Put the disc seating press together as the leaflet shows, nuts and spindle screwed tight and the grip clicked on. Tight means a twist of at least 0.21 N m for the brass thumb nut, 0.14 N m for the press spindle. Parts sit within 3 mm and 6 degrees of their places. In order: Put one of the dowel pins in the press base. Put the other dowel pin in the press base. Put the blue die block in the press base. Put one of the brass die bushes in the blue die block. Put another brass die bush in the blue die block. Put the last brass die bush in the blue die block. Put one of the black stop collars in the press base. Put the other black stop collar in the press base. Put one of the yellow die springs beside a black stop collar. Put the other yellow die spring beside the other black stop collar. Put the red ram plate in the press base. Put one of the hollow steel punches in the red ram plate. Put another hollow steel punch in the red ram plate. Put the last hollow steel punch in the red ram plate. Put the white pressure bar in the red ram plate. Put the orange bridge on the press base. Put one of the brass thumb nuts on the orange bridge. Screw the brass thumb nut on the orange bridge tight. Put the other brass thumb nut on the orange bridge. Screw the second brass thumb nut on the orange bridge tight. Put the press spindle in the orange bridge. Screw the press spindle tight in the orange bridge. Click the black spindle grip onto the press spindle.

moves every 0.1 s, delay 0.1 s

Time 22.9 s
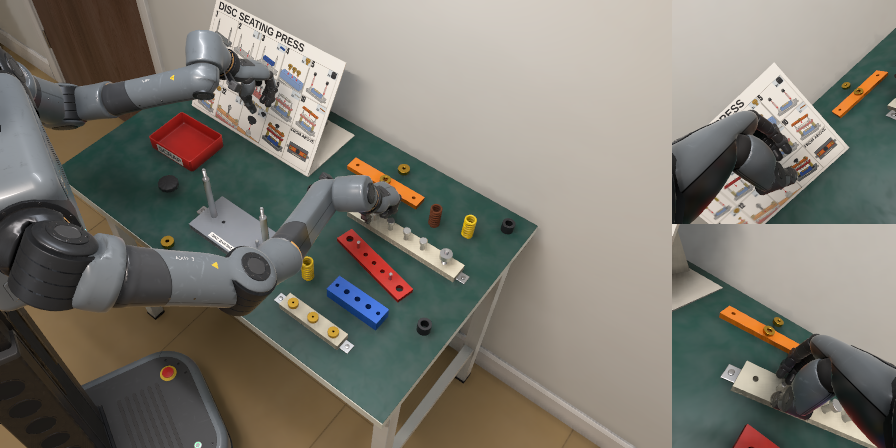C552 R522799489494599508573499569021t517528624i525565624m506565625r487540567e461725396 L455757538500600500427500431020t517472624i525435624m506435624r487460567e352741517

hold
hold
Rt500505500i500496500m500495500
hold
Rt500505500i500496500m500495500
Rt500505500i500496500m500495500
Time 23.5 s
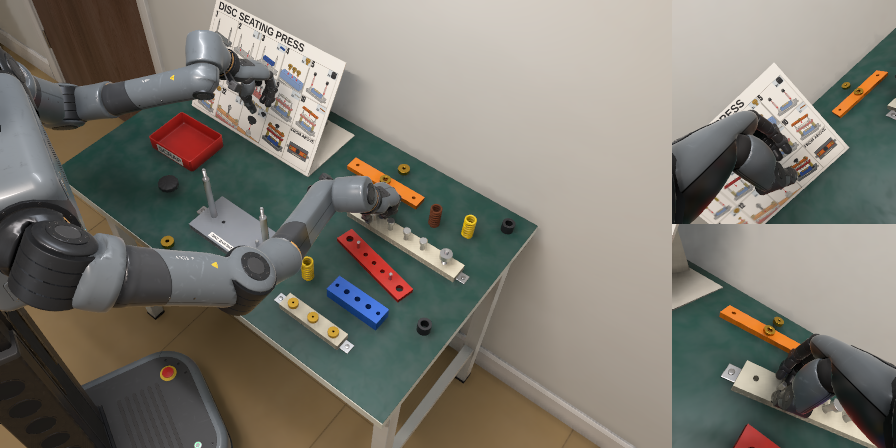C552 R523799489494600508573499569013t517532624i525561624m506560625r487540567e461725396 L455757538500600500427500431020t517472624i525435624m506435624r487460567e352741517

Rt500504500i500496500m500495500
Rt500505500i500496500m500495500
Rt500505500i500496500m500495500
Rt500505500i500496500m500496500
Rt499500500i500495500
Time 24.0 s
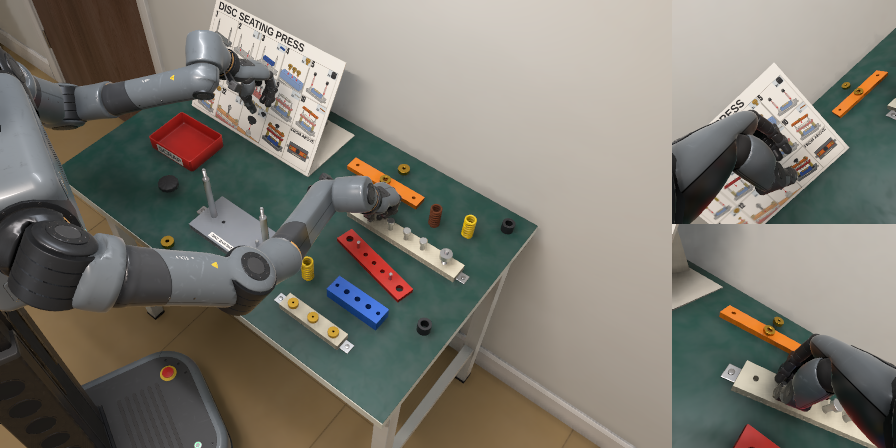C552 R523799489494600508573499569001t517538624i524556625m506554625r487540567e461725396 L455757538500600500427500431020t517472624i525435624m506435624r487460567e352741517

Rt500504498i500499499m500498498
Rt501509497i500498499m500497498r500500497
Rt501511496i500498498m500497498
Ri500496498m500496498r500500497
Rr500500497
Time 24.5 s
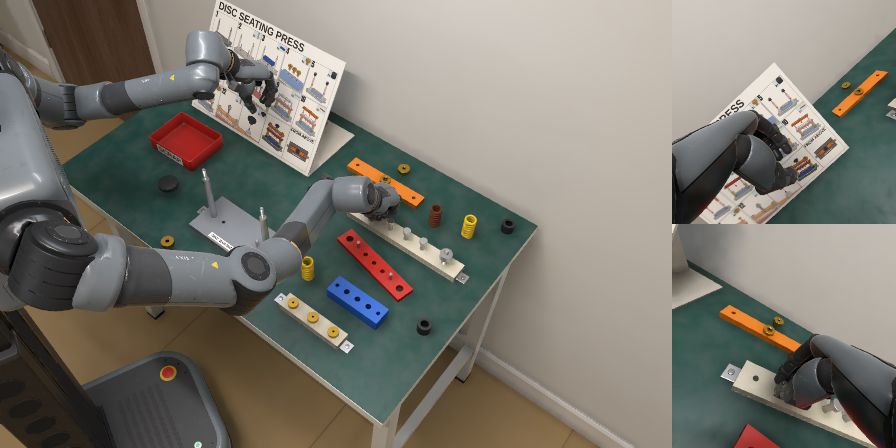C552 R523799489494600508573499569000t517541623i524556624m506552624r487540564e461725396 L455757538500600500427500431020t517472624i525435624m506435624r487460567e352741517

Rt500504499i500497499m500497499r500500497
Rr500500497
Rt500505499r500500497
R500496500m500498499r500501498
R500489500
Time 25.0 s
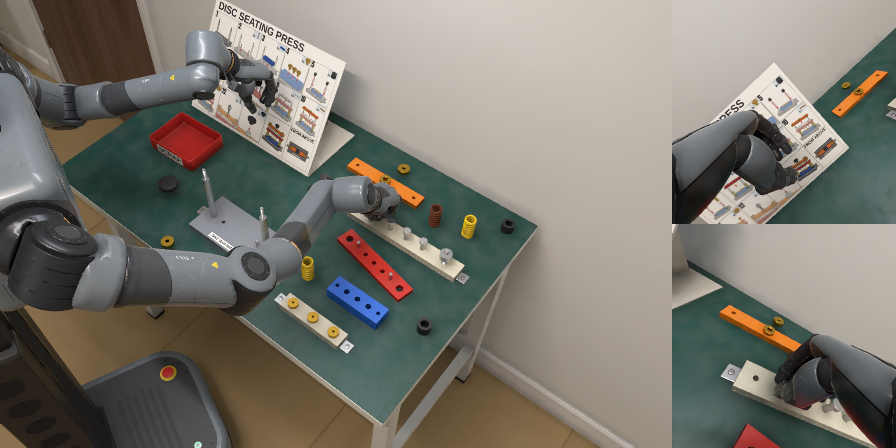C552 R523799489494600508573499569000t517540623i524556624m506551624r487540559e462725395 L455757538500600500427500431020t517472624i525435624m506435624r487460567e352741517

R496481500
R489476499i500496499r500501499e508496481
R478477499500500499500e507499476
R465481499t500506498i500495499r500501499
R455486498500499499500t500507497m500497498r500501499
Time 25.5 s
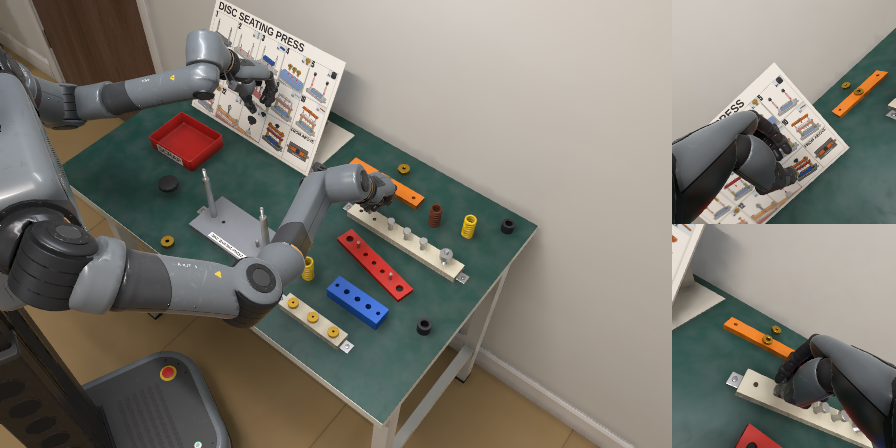C552 R516789489495600508573498568000t517541623i524556625m506552624r487542558e464725385 L455757538500600500427500431020t517472624i525435624m506435624r487460567e352741517

R451489499501499498500t501508497r500501499
R449493499i500495498m500496498
R448496499500500499500m500497499r500500499
R448497499500500498500
R448498499e488512492
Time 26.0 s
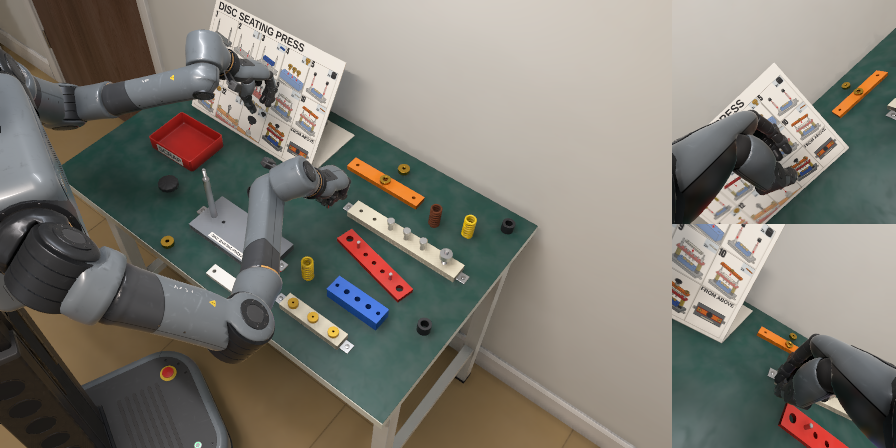C552 R492784488498600509573495569000t517541623i524556625m506550623r486543557e461731377 L455757538500600500427500431020t517472624i525435624m506435624r487460567e352741517

R449499499501500499500e488511494
R449500499501500498500e487513497
R448501499500500498500
R449503499500499498500
R450505499
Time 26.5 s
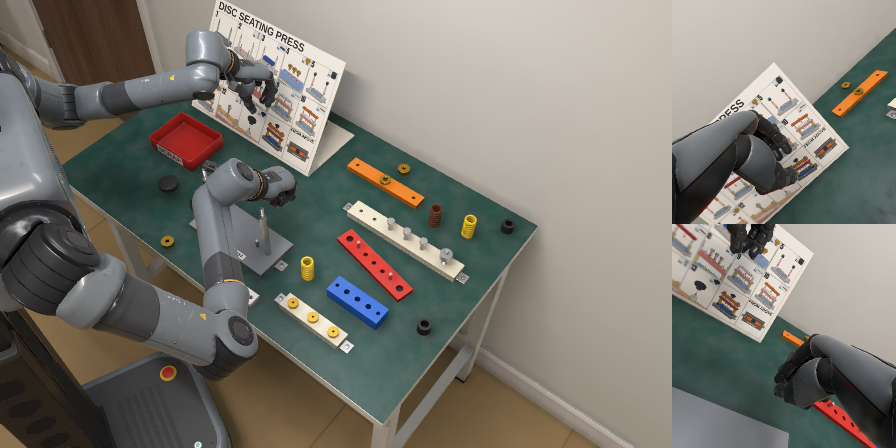C552 R462783486503599511572490568000t517542623i524556625m506549623r486543556e451741374 L455757538500600500427500431020t517472624i525435624m506435624r487460567e352741517

R451506499500500499500t500506498e483513504
R455508499500500498500t500505499i500496499m500499500e484511505
R461511499r500500501e485510505
R470513500e487508504
R480516500500500500500e490506502
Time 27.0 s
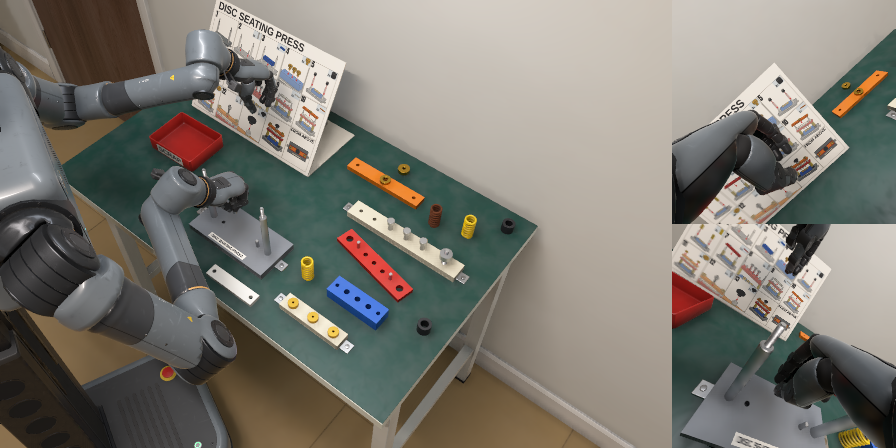C552 R439787485505599512572488569000t517541623i524556625m506550624r486543557e444746375 L455757538500600500427500431020t517472624i525435624m506435624r487460567e352741517

R489516500e493504500
R495512500e496503500
R499507500e499501499
R501504500
hold
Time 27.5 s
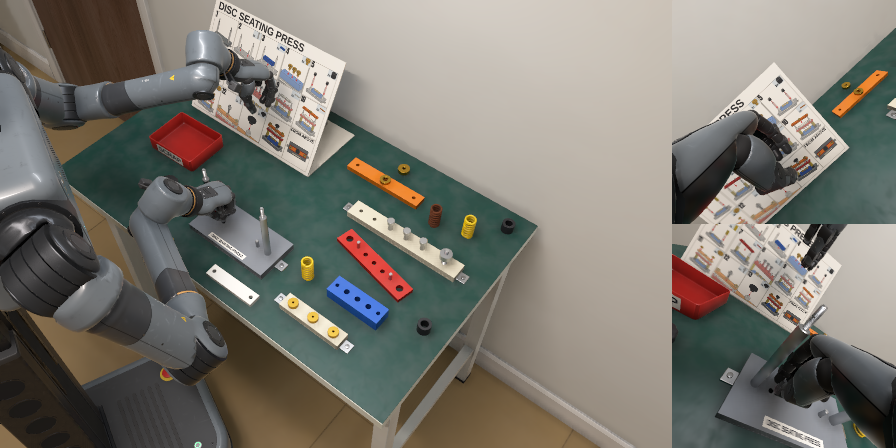C552 R433794486505599512572488569000t517541623i524556625m506550624r486543557e440748376 L455757538500600500427500431020t517472624i525435624m506435624r487460567e352741517

hold
hold
R500501501502500503500
R500502502503501506500
R500503502
R499504501
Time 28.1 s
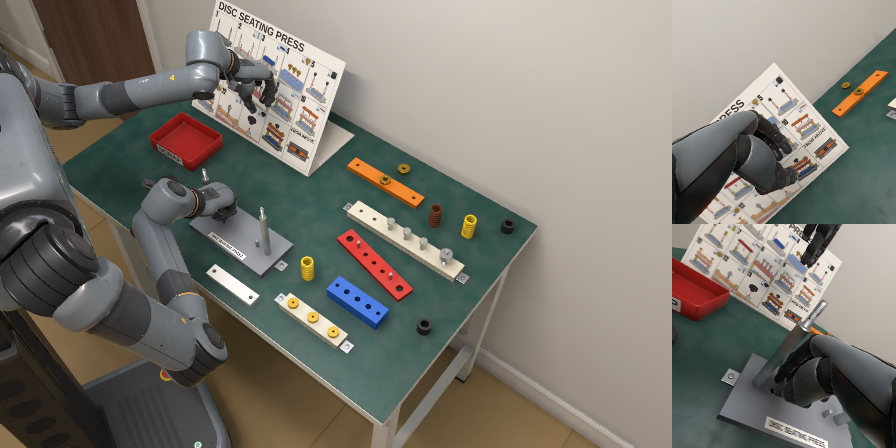C552 R434795486500599514573490568000t517541623i524556625m506550624r486543557e440748375 L455757538500600500427500431020t517472624i525435624m506435624r487460567e352741517

R499505500
R500504500
R500503500
R500502500
hold
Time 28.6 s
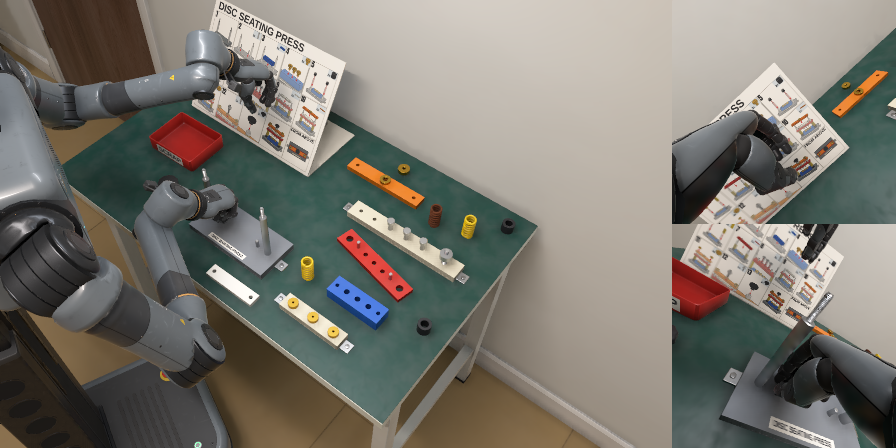C552 R433797486500599514573490568000t517541623i524556625m506550624r486543557e440748375 L455757538500600500427500431020t517472624i525435624m506435624r487460567e352741517

hold
hold
R500503500500499500500
R500506500
R500505500
R499503500
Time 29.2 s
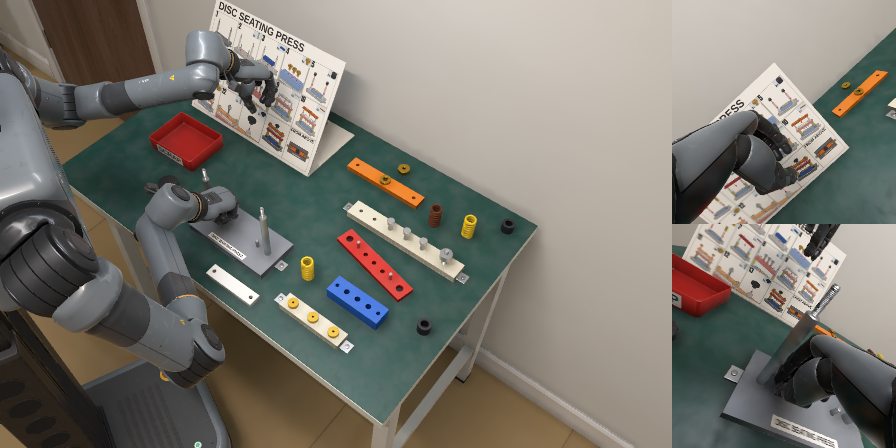C552 R433799486500599514572490569000t517541623i524556625m506550624r486543557e439748375 L455757538500600500427500431020t517472624i525435624m506435624r487460567e352741517

R499502500
R500502500
hold
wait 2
Rt500501499i500499499m500503500r500499502
Rt500493500i500505500m500510501r500499505
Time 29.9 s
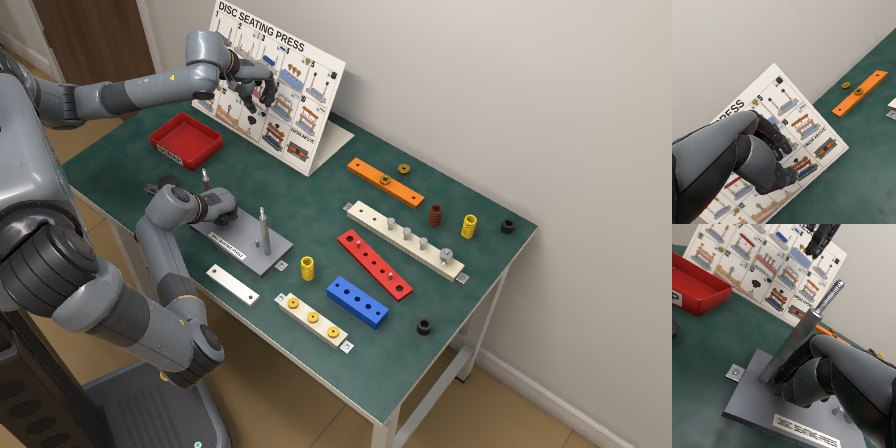C552 R433800486500599514572490569000t517541623i524556625m506550624r486543557e439749375 L455757538500600500427500431020t517472624i525435624m506435624r487460567e352741517

Rt500488500i501509500m500514501r500499505
Rt500488501m500514502r500499506
Rt500491501i501505500m500510501r500499505
Rt500493501m500503500
hold
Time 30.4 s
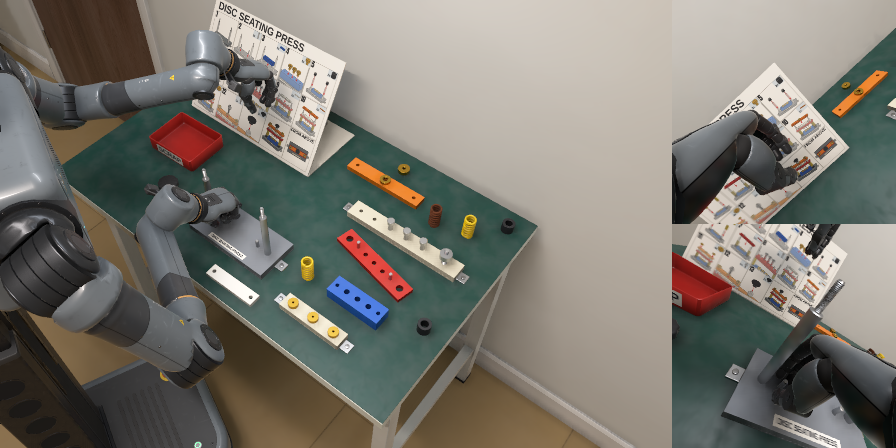C552 R433800486500599514572490569017t517532623i525565625m506565625r487541565e439749375 L455757538500600500427500431020t517472624i525435624m506435624r487460567e352741517

Rt499494501i500499500m500499500
Rt499495500i500499500m500499500
Rt499495500
hold
hold
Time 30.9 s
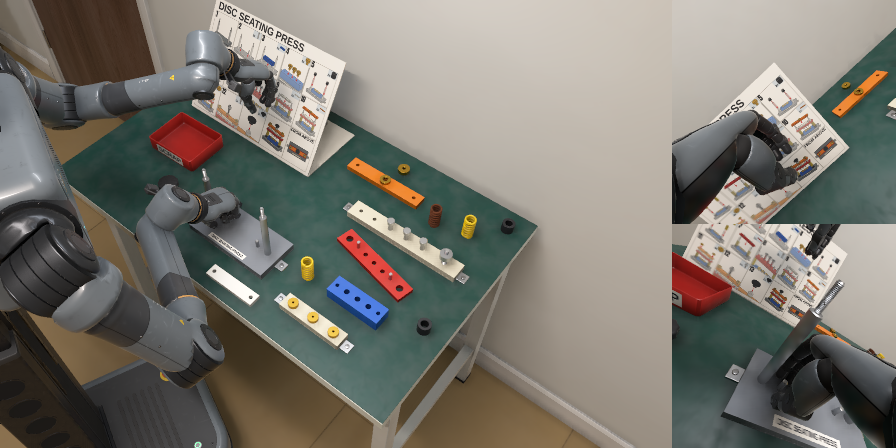C552 R433800487500599514572490569022t517527623i525565625m506565625r487541566e439749375 L455757538500600500427500431020t517472624i525435624m506435624r487460567e352741517

R500494499t500493501i500504500m500503500
R500485499t500487500i501509500m500509500
R500475500t500487500i501514500m500514500e507496501
R500467500499500500500t500488500i501515500m500515500e510495503
R502459498499499500500t500493500e510494503
R504453497499499500500e511493503
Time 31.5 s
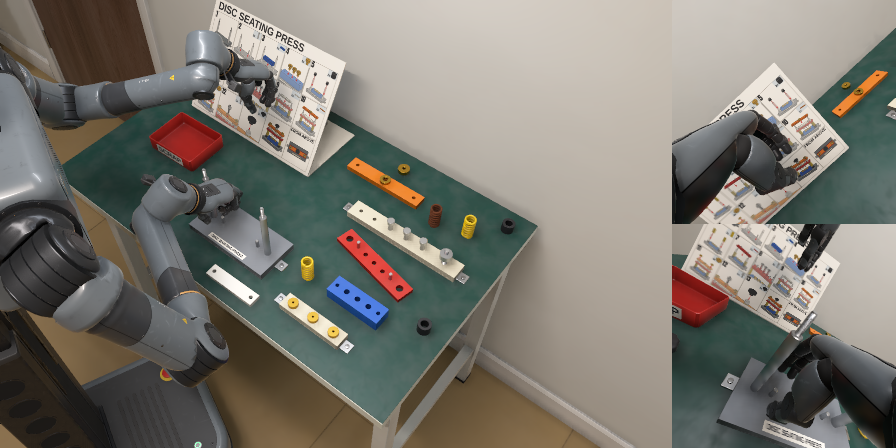C552 R433787486500599514572491569054t517511624i527581625m506581625r487541566e443747376 L455757538500600500427500431020t517472624i525435624m506435624r487460567e352741517

R507451494498499500500
R511452492498498500500
R517455488498498500500
R523458484498499500500
R530466479498499500500e517486485
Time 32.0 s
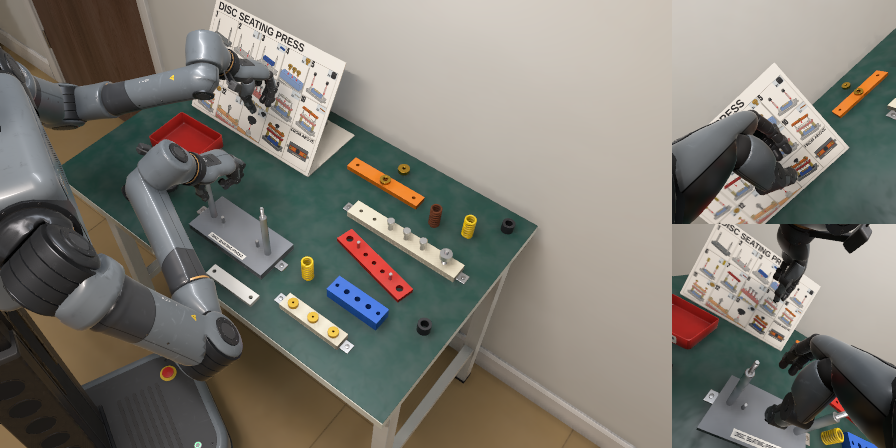C552 R439764482499599512570492571058t517509624i527584625m506584625r487541567e448743376 L455757538500600500427500431020t517472624i525435624m506435624r487460567e352741517

R535475476498499499500
R539486473498498499500
R540494471
R541502471498499500500
R541507471498499500500
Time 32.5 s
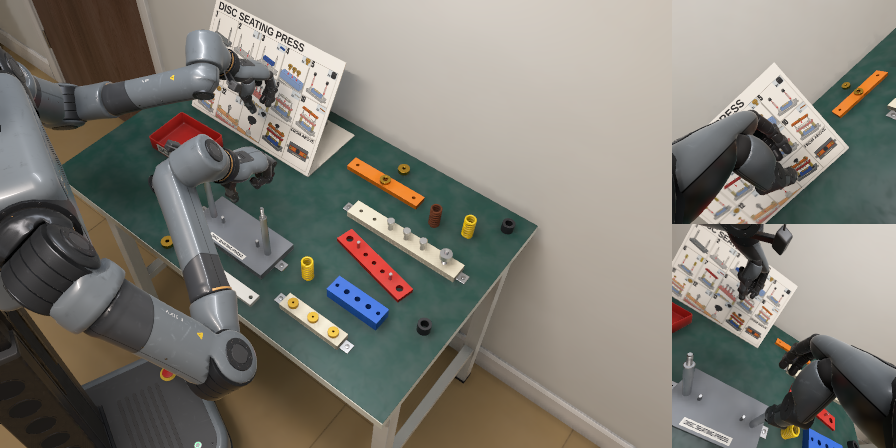C552 R458753469500600509569494573058t517509624i527584625m506584625r487541567e455736362 L455757538500600500427500431020t517472624i525435624m506435624r487460567e352741517

R541511472498499500500e501485465
R540514472498499499500
R539517472498498499500
R539519473
R538520474499499500500
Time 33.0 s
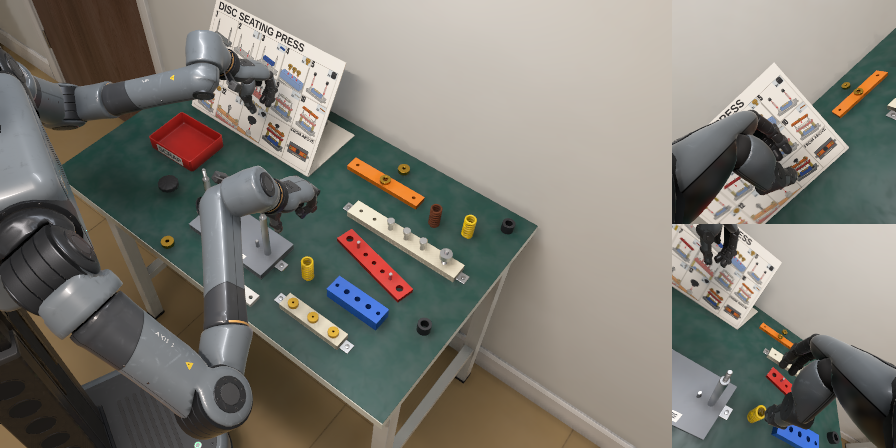C552 R483760453500600504566497575058t517509624i527584625m506584625r487541567e454727342 L455757538500600500427500431020t517472624i525435624m506435624r487460567e352741517

R537522474499499500500
R537524474499499499500
R535527475498499499500
R532530478
R528534480499499499500
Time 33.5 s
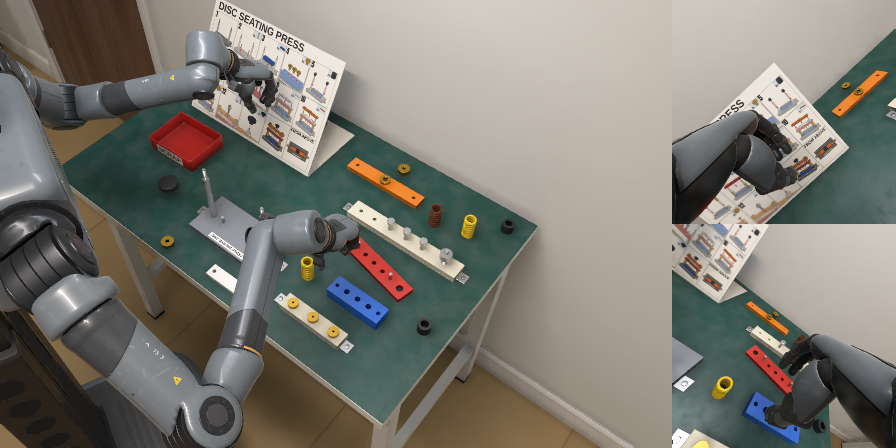C552 R501772440500600502564498577058t517509624i527584625m506584625r487541567e453724336 L455757538500600500427500431020t517472624i525435624m506435624r487460567e352741517

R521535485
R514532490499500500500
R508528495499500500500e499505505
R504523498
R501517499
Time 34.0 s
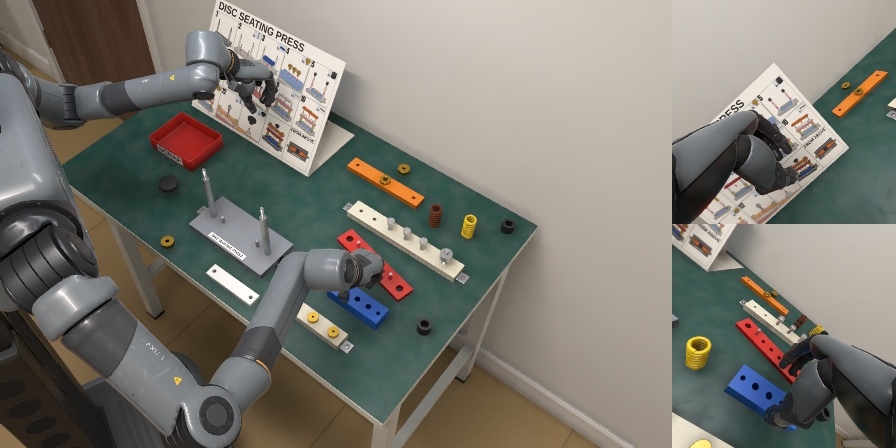C552 R512791433500600500563500577058t517509624i527584625m506584625r487541567e452726338 L455757538500600500427500431020t517472624i525435624m506435624r487460567e352741517

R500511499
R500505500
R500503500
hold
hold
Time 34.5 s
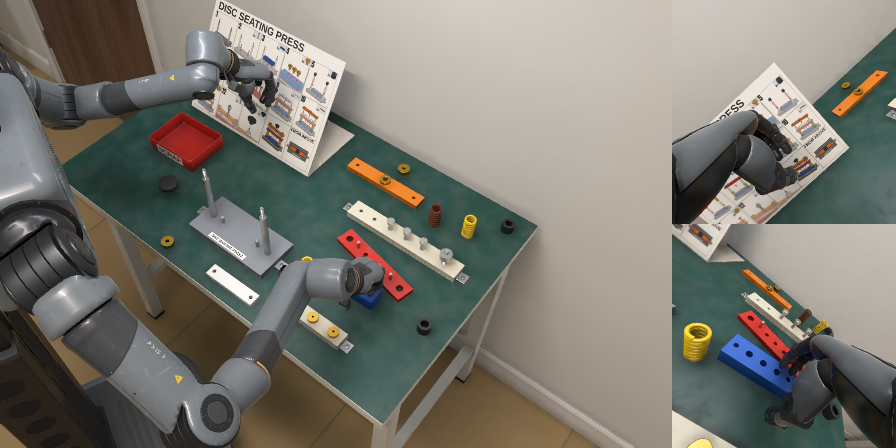C552 R512795433500600500563500577058t517509624i527584625m506584625r487541567e451728338 L455757538500600500427500431020t517472624i525435624m506435624r487460567e352741517

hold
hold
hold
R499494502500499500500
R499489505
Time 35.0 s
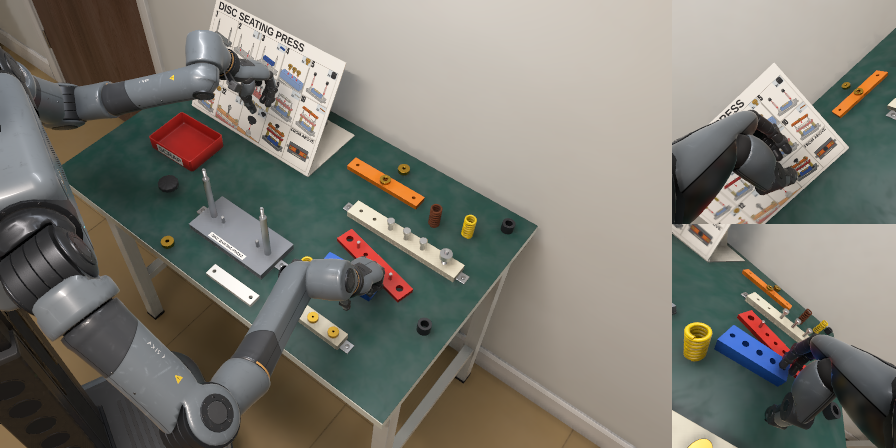C552 R512795433500600500563500578058t517509624i527584625m506584625r487541567e451728338 L455757538500600500427500431020t517472624i525435624m506435624r487460567e352741517

R497488512500498500500
R495490520500497500500
R494494525500497500500
R494499526500497500500
R495505520500497500500
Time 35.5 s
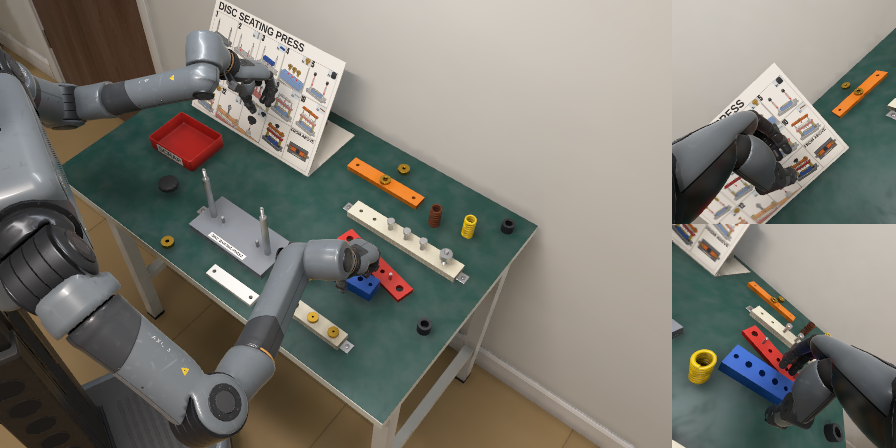C552 R509790443501600500559500581058t517509624i527584625m506584625r487541567e454729344 L455757538500600500427500431020t517472624i525435624m506435624r487460567e352741517

R497509513500498500500
R498509507
R500507503500499500500
R500504501
R500502500
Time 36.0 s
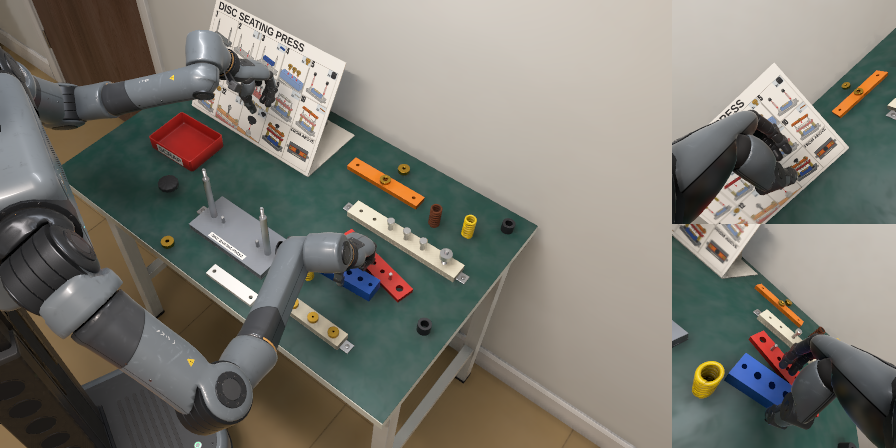C552 R508794447500600500557500582058t517509624i527584625m506584625r487541567e455731348 L455757538500600500427500431020t517472624i525435624m506435624r487460567e352741517

hold
hold
hold
R498503504
R497506508
R498507506
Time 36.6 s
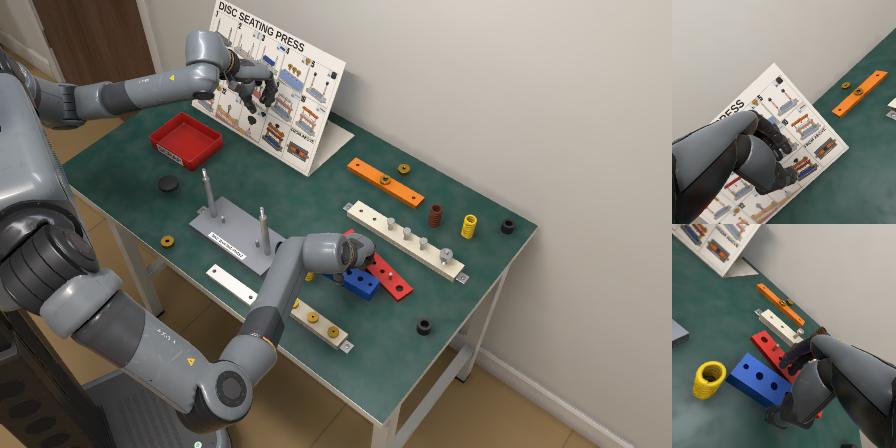C552 R508796449500600500557500582058t517509624i527584625m506584625r487541567e454732350 L455757538500600500427500431020t517472624i525435624m506435624r487460567e352741517

R499508502
R499511500
R500513500
R500509500
R500504500
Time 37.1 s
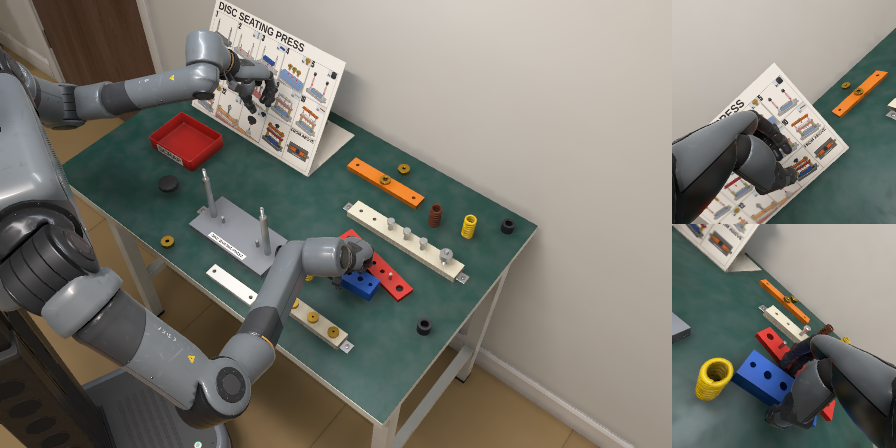C552 R507801450500600500557500582058t517509624i527584625m506584625r487541567e453734352 L455757538500600500427500431020t517472624i525435624m506435624r487460567e352741517

R500502500
R500502500
hold
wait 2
Rt500507500i500496500m500495500
hold
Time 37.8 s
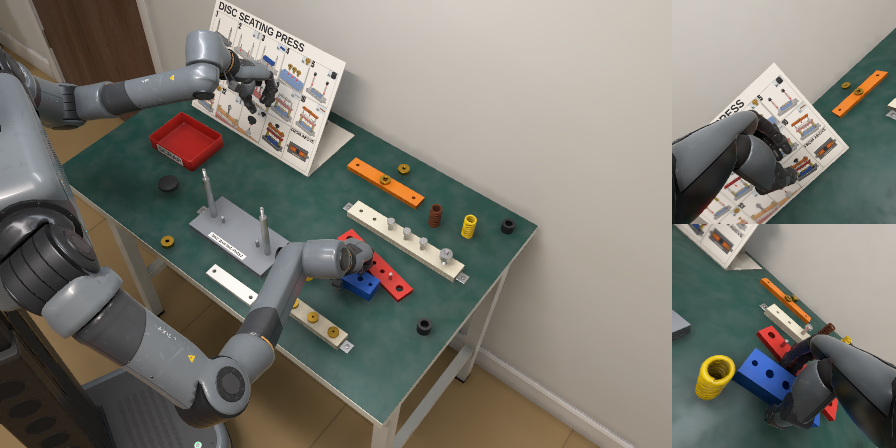C552 R507802450500600500557500582058t517509624i527584625m506584625r487541567e453734352 L455757538500600500427500431020t517472624i525435624m506435624r487460567e352741517

Ri500496500m500495500
Rt500504500i500495500m500495500
Rt500504500i500495500m500495500
Ri499494500m500495500
Rt500499500i499494500m500499500
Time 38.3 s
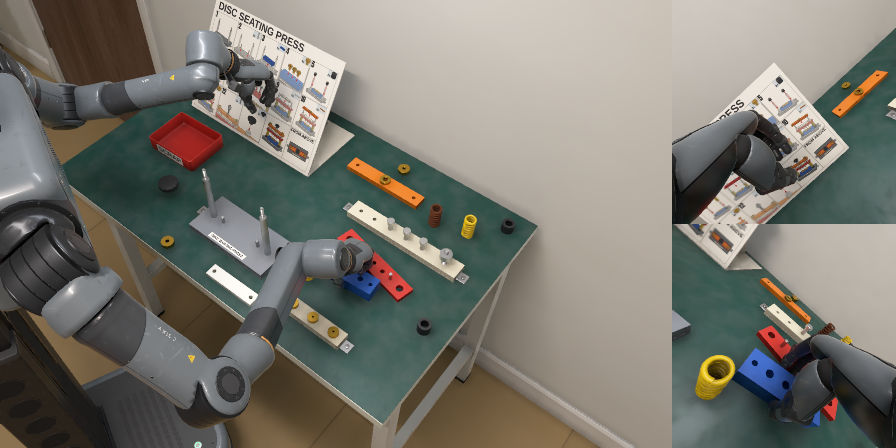C552 R507802450500600500557500582043t517517624i526576625m506576625r487541567e453734352 L455757538500600500427500431020t517472624i525435624m506435624r487460567e352741517

Rt500504499i500497499m500497499
Rt501516497i499493498m500492497r500500498
Rt502526494i499488497m500488496r500500497
Rt503529493i499486497m500486496r500500497
Ri499485497m500486496r500500497
Rm500485496r500500497
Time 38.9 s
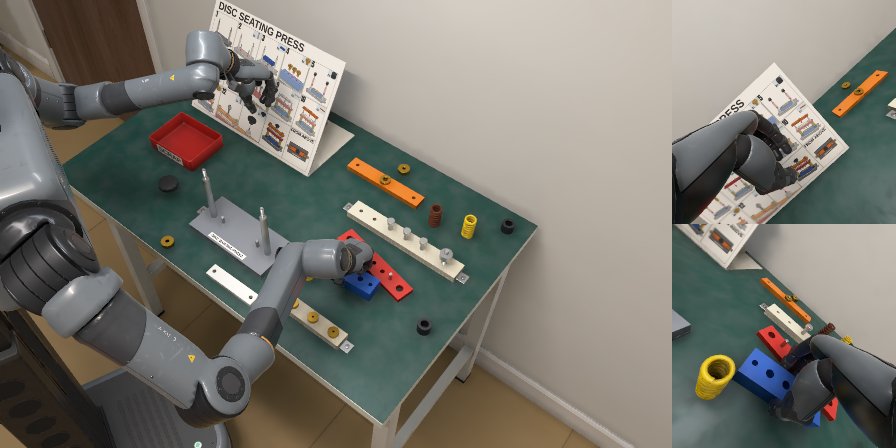C552 R507802450500600500557500582039t516519623i526574624m506574624r487541564e453734352 L455757538500600500427500431020t517472624i525435624m506435624r487460567e352741517

Rr500500497
Rt503529492r500500497
R500495499
R499487499r500501497
R499476501
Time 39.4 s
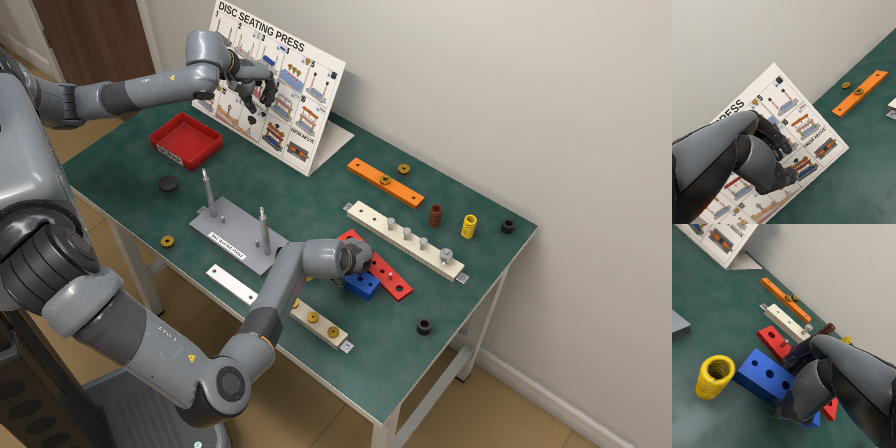C552 R507801449500600499557500582038t516519623i526573625m506574625r487541559e453733351 L455757538500600500427500431020t517472624i525435624m506435624r487460567e352741517

R499467502
R498458501r500501499
R496452501500499500500e511482490
R495448502e513480492
R493447504e512481494
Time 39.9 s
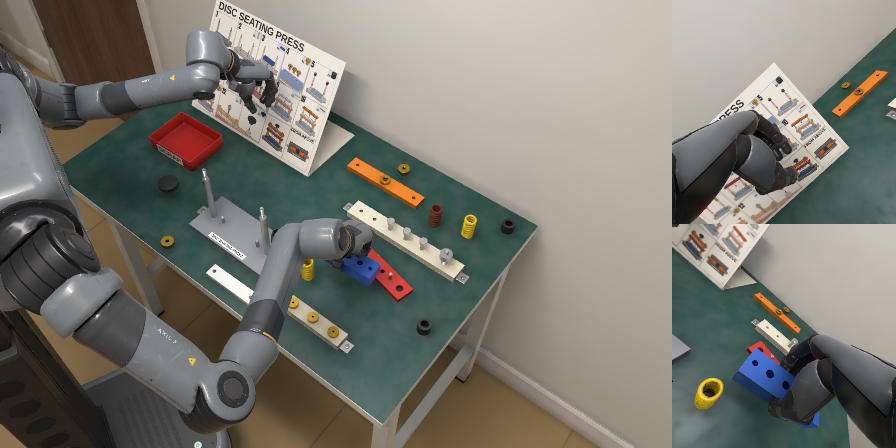C552 R506781450501600500557500582038t516519623i526573625m506574625r486542557e458726346 L455757538500600500427500431020t517472624i525435624m506435624r487460567e352741517

R491447505
R488447506
R485448508500501500500
R481450509
R478452510
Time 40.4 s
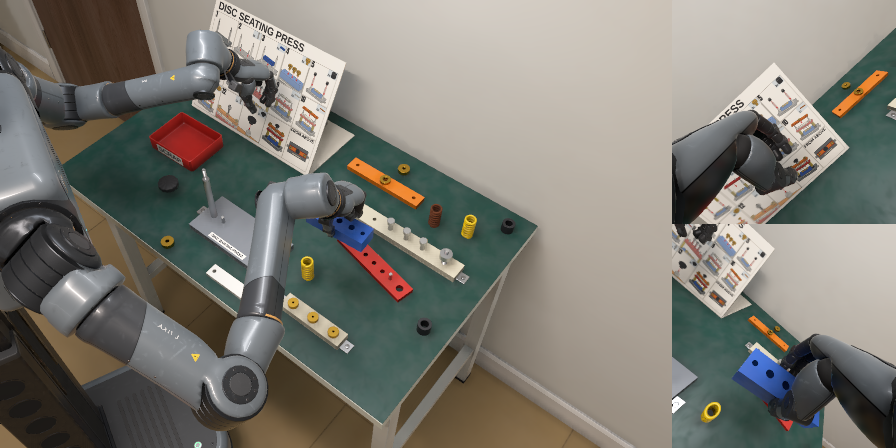C552 R500754453501600500557499582038t516519623i526573625m506574625r486542557e463718347 L455757538500600500427500431020t517472624i525435624m506435624r487460567e352741517

R475455512499501500500
R470458514
R466461515500501500500
R463465516
R461469517500501501500
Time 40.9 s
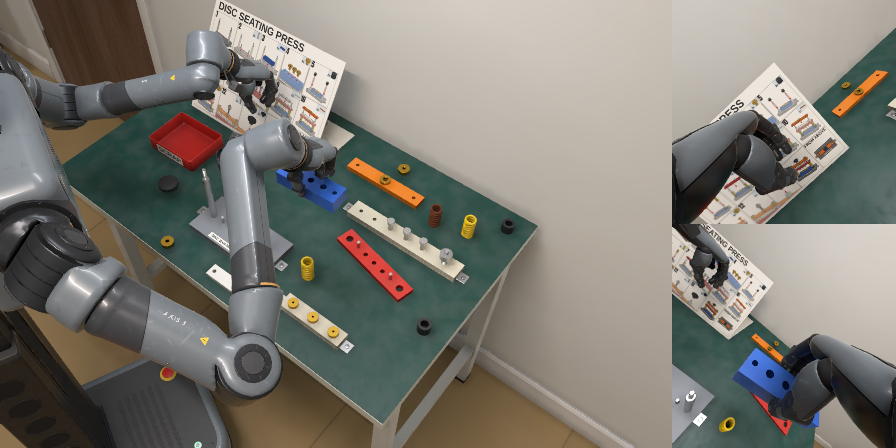C552 R486733459501600500559499581038t516519623i526573625m506574625r486542557e468715353 L455757538500600500427500431020t517472624i525435624m506435624r487460567e352741517

R459474518500502501500
R456479519
R454486520500501500500
R454494521
R457508520500501500500
